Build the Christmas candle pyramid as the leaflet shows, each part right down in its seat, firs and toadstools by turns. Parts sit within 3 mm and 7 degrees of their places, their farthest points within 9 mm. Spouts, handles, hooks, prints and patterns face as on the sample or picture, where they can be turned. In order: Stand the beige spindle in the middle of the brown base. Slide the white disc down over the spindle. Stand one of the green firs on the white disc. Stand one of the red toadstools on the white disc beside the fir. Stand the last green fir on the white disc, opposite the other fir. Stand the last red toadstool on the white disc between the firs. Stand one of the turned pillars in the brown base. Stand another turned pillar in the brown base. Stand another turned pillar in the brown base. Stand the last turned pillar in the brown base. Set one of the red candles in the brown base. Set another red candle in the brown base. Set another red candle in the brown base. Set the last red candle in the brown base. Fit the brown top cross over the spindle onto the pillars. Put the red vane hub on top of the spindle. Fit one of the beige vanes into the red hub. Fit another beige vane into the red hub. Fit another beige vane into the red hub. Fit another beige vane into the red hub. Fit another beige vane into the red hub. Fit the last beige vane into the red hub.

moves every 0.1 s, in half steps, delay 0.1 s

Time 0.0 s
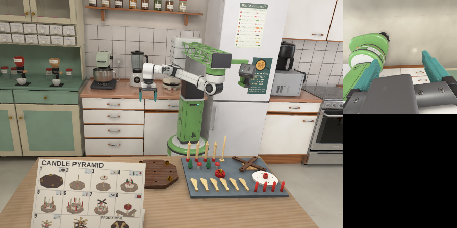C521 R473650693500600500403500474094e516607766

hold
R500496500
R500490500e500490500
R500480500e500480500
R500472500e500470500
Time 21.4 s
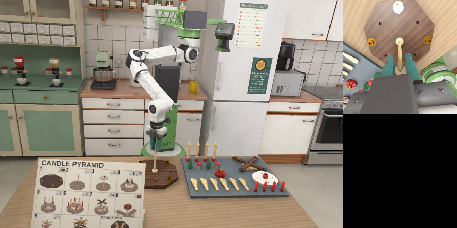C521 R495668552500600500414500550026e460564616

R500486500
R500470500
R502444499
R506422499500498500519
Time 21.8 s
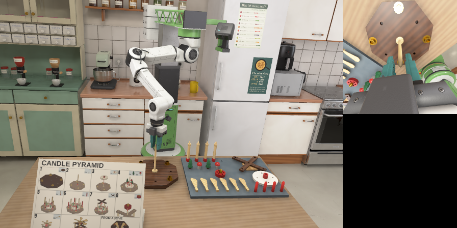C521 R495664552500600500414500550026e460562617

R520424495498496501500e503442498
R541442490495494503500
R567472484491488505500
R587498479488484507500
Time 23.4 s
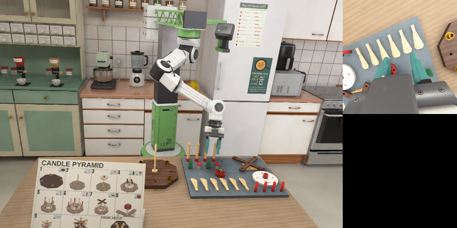C521 R573663539497592460400500507045e501573586

R611522500484480500500e578536480
R611520500483482498500e581538485
R610522503483482498500e585540490
R610520506483480498500e585540495
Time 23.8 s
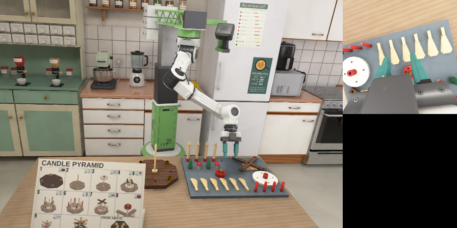C521 R597668539504586450400500493045e519581582

R610520510482480497500e585538499
R611520512482482497500e585534503
R611520516484482496500e584534509
R612518518484482496500e582534514
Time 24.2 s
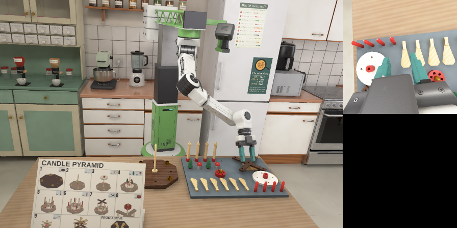C521 R621673542513579440402500479045e537588583

R608520518484482496500e581534520
R602526519485482495500e579532524
R579542516488486495500
R554554513494490497500
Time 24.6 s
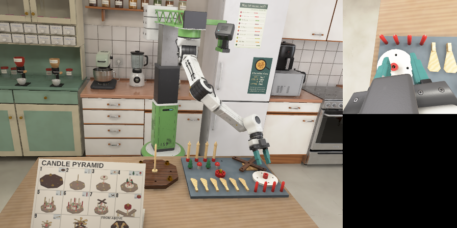C521 R640678545522573435405500468045e551594586

R527550507496496498500
R508536502
R501518502
R499504498500498500500
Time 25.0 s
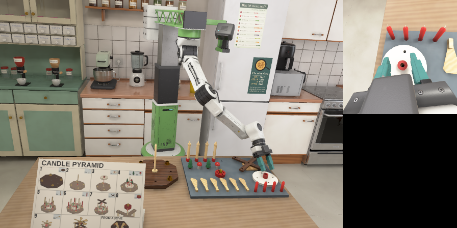C521 R646687546524571434406500466045e559602592

hold
hold
R498508501
R498516501
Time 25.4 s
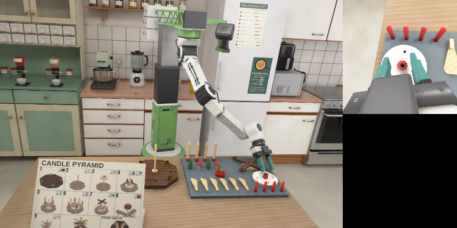C521 R646688546525571434406500465045e559603592

R498530501
R499536498e505536525
R500532500e504534523
R498522501e505520513
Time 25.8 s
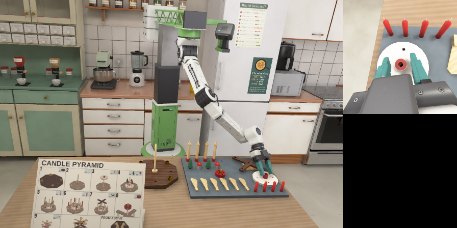C521 R645694546525571434406500465045e559607595

R500510500
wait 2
R498500501500500500460
R498500501500500500460
R500500500500500500460
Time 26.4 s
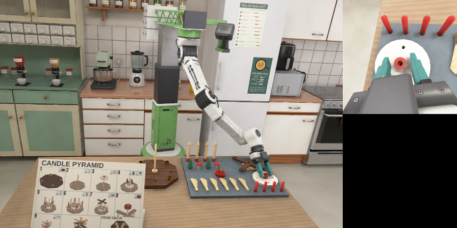C521 R645696546525571434406500465045e560610597

R500498500
R500498500500500500461
hold
hold
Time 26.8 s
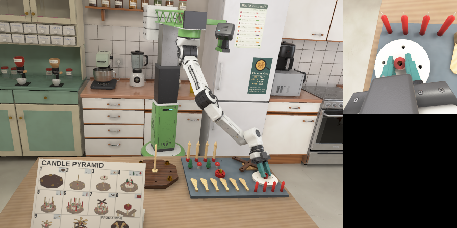C521 R645696546525571434406500465024e560610597

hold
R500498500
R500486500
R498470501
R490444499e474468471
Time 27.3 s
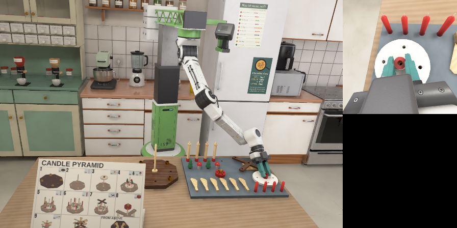C521 R645695546525571434406500465024e560609597

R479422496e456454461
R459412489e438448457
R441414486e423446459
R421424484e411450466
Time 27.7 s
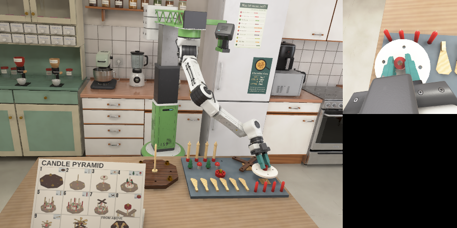C521 R641681545525571434406500465024e551601589

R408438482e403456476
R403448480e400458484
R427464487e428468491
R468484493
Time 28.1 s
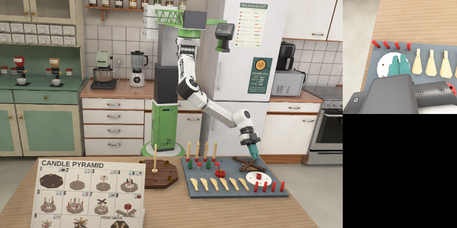C521 R622667541525571434406500465000e530591584

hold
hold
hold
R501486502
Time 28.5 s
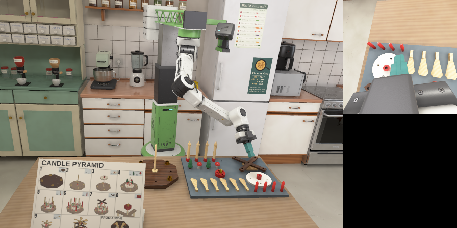C521 R618665541525571434406500465000e526589583

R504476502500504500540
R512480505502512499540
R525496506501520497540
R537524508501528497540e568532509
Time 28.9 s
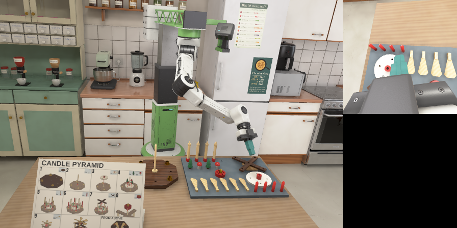C521 R620661541521571433405501470000e530589583

R543550510501534497540e586548520
R547564510500536496537e596558530
R546570508500536496500e597558539
R539572507501530497500e590552543
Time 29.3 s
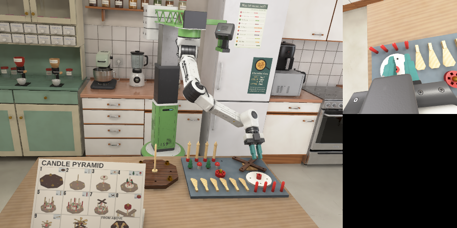C521 R628670543508571430400503491026e544597587

R528572504501524497500e574544543
R515558503e547530533
R505538501499504498500
R501516502
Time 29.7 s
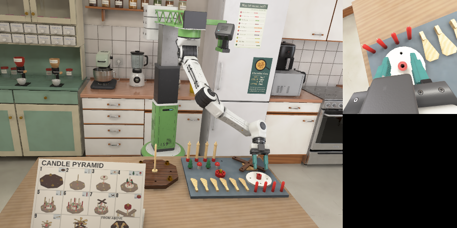C521 R635686543497571430401505509045e561607596

R500504500500500500500
R500498500
hold
hold
hold
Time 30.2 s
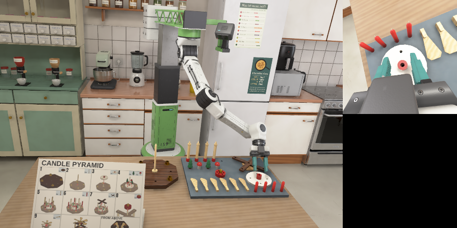C521 R635687544497571430401505509045e561608597

R499508498
R499516498
R500530500
R501540502
R499536503
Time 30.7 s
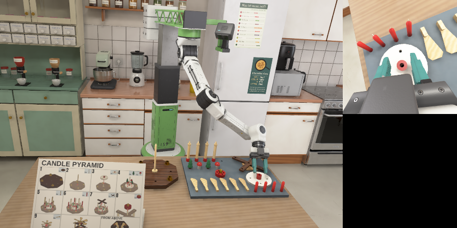C521 R635691543497571430401505509045e562610598

R498522501
R500510500
hold
hold
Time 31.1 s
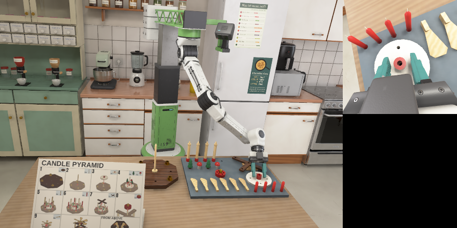C521 R635697544497571430401505509045e564613601

R500498500500500500460
R500498500500500500460
R500498500500500500460
R499500498500500500460
R499500498500500500467
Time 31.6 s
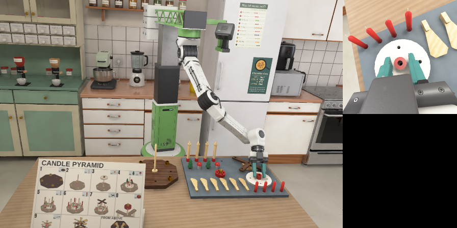C521 R635696544497571430401505509028e564613601

hold
R498498501
R498486501e493490488
R498470501e486482480
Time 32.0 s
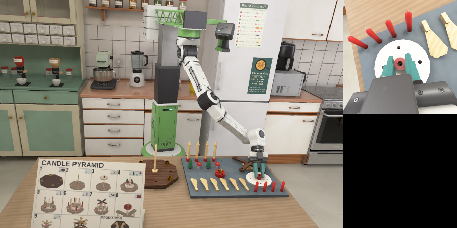C521 R635696544497571430401505509025e564612600

R495444499e474472471
R487422498e460464463
R471408494e443458457
R456406491500498500500e426456457
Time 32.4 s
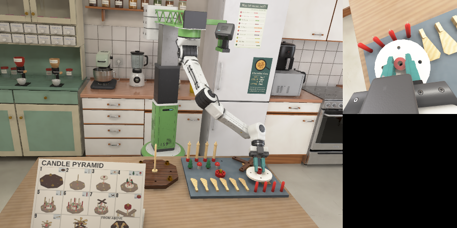C521 R633685543497571430401505509025e559607595

R439410487e417456461
R426420485500498500500e412458468
R417432484501496502500e403460476
R411438482e402462483
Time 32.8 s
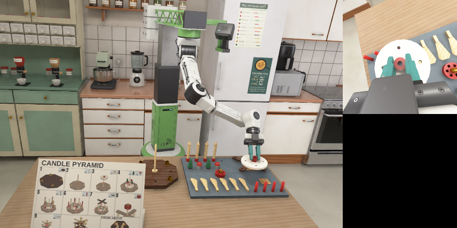C521 R619665541499571430400505507025e536596586

R407444483499498503500e402462490
R403446485498496501500e401460497
R402448487e398458504
R402452487501496502500e400460512
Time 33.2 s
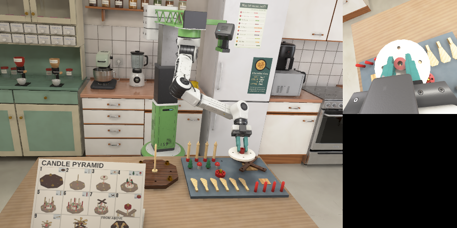C521 R602654537500571430400504504025e520589585

R402454490e402458518
R400456491499496503500e403454524
R399460494e404458533
R399462497500496500500e404458542
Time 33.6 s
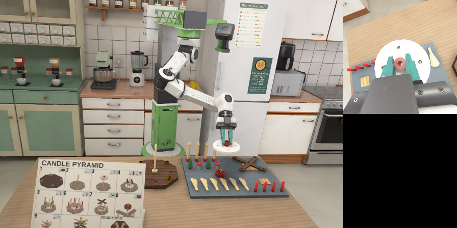C521 R578643535501571430400503501025e493578590

R396466500500496500500e405452548
R395470503499496503500e409456555
R395474506499496503500e413458562
R392480510501496502500e415464573
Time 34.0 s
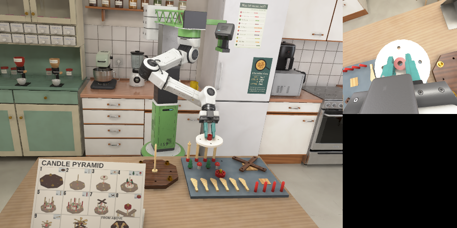C521 R555636535503571430400502498025e474569602

R391484512500496500500e421466579
R393488516498496501500e429466581
R394498520498496501500e437474583
R393502523501496502500
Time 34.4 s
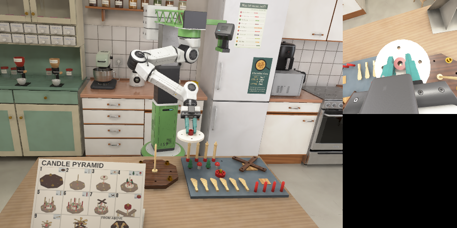C521 R532634538505571429400501495025e458562620

R396510528501496502500
R398516532500496500500
R400524535498496501500e462498589
R407532536499496503500e470506584
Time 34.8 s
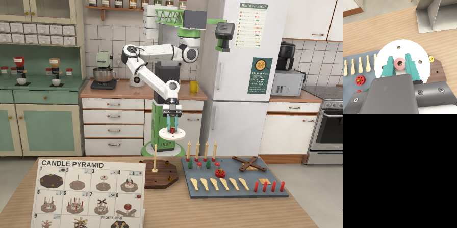C521 R510636545506571430400501492025e448560639

R429548530e482528564
R451558519500498500500e491546544
R474552511e499544522
R490536503
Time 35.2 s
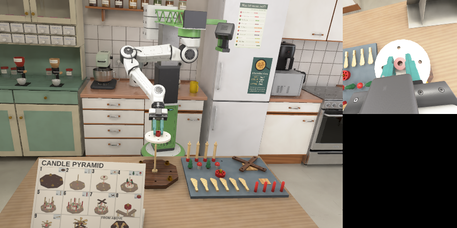C521 R496647550507571430401500490025e445567650

R498518501
hold
hold
hold
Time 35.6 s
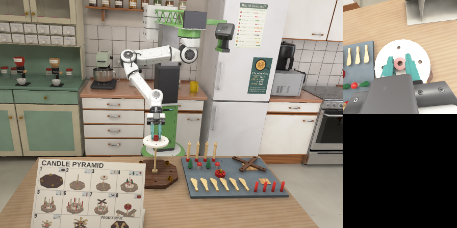C521 R495651550507571430401500490025e445570650

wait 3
R501498502
hold
R500498500
hold
hold
R500506500
R500512500
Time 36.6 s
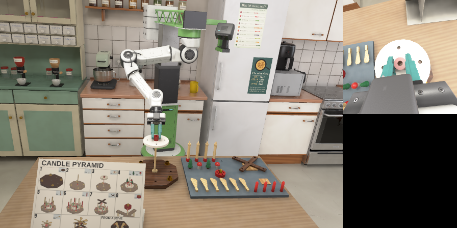C521 R496650550507571430401500490025e445569650

R501516502
R501518502
R500524500
R500532500
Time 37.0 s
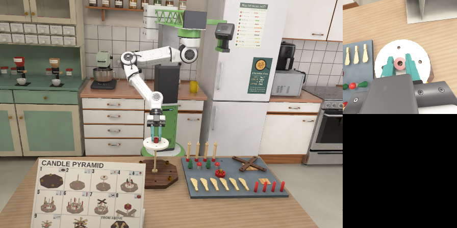C521 R496654550507571430401500490025e446573651

R500546500
R498558501e512552505
R501566502e515556505
R501566502e517558506
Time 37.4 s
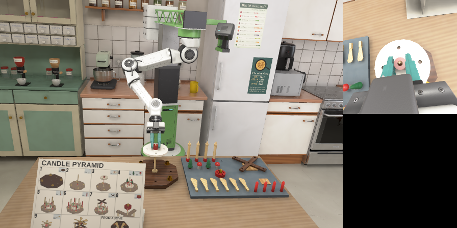C521 R496667550507571430401500490025e448585652

R500566500e520560507
R500566500e521558509
R500566500e523558507
R501562502e524554509
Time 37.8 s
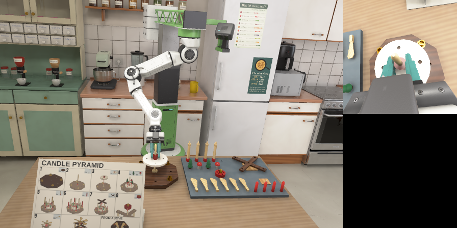C521 R496682550507571430401500490025e453598653

R501546502
R500530500
R498522501
R498520501
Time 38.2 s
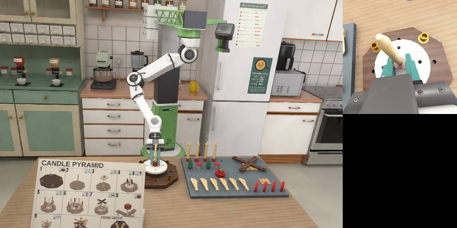C521 R496690550507571430401500490025e457605654

R500518500
R500516500
R501510502
hold
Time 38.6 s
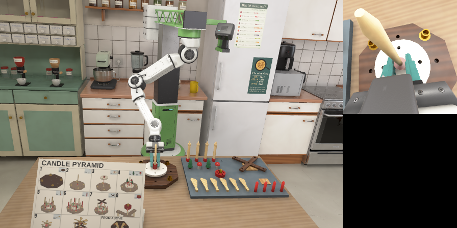C521 R496693550507571430401500490025e458608655

hold
R500500500500500500515
hold
hold
hold
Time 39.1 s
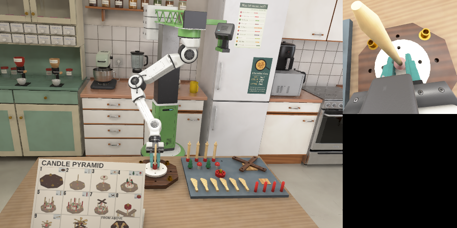C521 R496693550507571430401500490025e458608655

hold
hold
R498498501
R498490508
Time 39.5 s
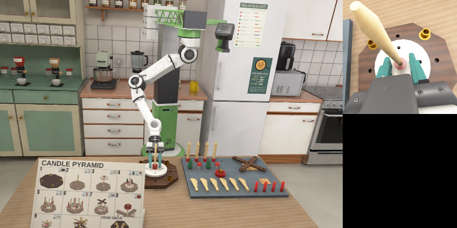C521 R496693550507571430401500490040e458608655

R498478520
R497458539
R496446553
R503446545505504501500e468440512
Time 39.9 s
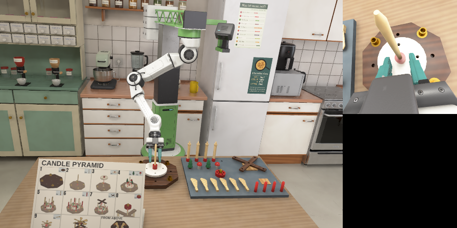C521 R495685558507571430400500490040e454602662

R513454527512512500500e475440473
R528468504519520501500
R537480492525524499500e504472419
R542488489528526500500e516494424
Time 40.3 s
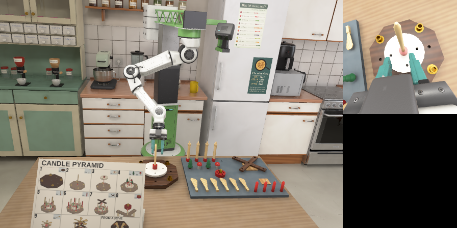C521 R500678560499579439400500503040e451592651

R542494496529528497500
R545494502527528496500
R543494503527528496500
R545496506526528494500
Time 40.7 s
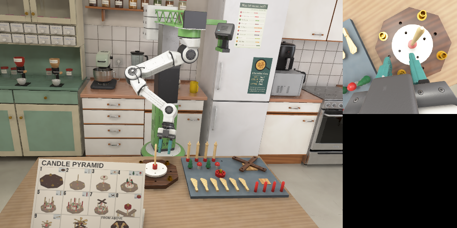C521 R509677560490590457403500523040e455591636

R544496509528528493500e528496440
R544496509527528491500e529500446
R544496509526528489500e528504456
R547498510525528488500e527510463
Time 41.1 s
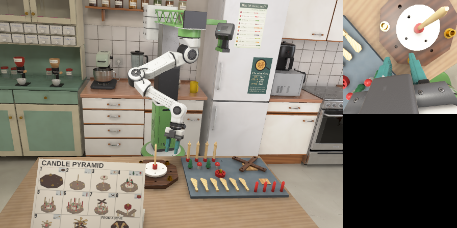C521 R517676561489596476409500541040e460591627

R547496510524526486500e526510469
R548496511521526485500e524514474
R548496511521528485500
R548496511523528484500
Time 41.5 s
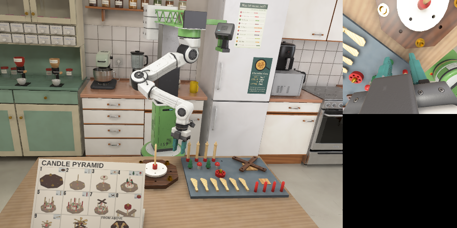C521 R529676564498600497420500561040e467595620

R547494510521528481500
R548496511518528480500
R550500510518526480500
R544516509518522483500e518526499
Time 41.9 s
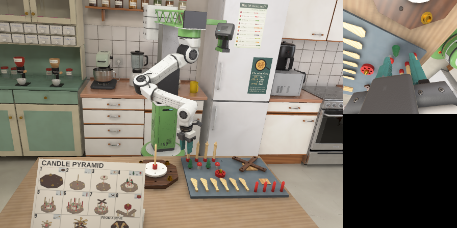C521 R539675566513599511435500576040e471600618

R535530508513518486500e518528503
R521534504506512490500e513526506
R508530502
R502518499500502500500
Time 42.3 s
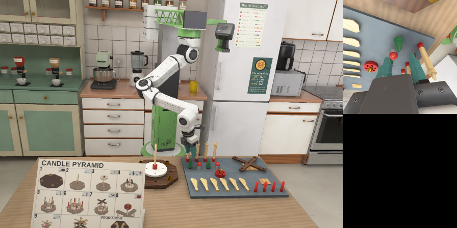C521 R544682567521597515442500581040e474605619

R500506500
R501500502500500500500
hold
R500500500
hold
R500504500
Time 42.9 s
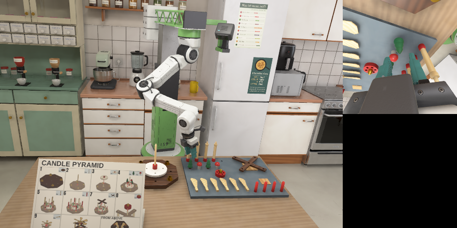C521 R545683567521597515442500582040e474606619

R498512501
R498524501
R498538501
R500548500
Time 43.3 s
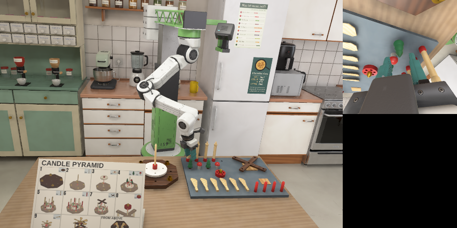C521 R544686567521597515442500581040e475607619

R500552500
R499544498e513514499
R500530500
R500516500
